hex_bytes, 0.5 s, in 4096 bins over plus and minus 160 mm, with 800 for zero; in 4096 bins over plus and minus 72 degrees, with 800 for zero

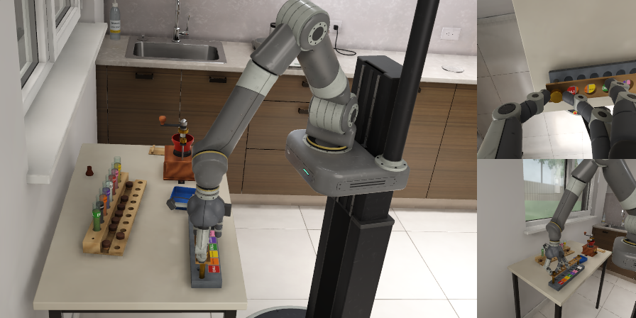R -12 944 1294, 0 100 0, 8 0 100, 19, tips 0 -23 176, 30 95 176, 0 20 178, -30 97 176. Base. Camera 1059, 4 45 89, 100 -9 0

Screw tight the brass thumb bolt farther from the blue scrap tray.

8028037DC7FE80C6E5CE980078181D8008008008008A482A800800800800800800
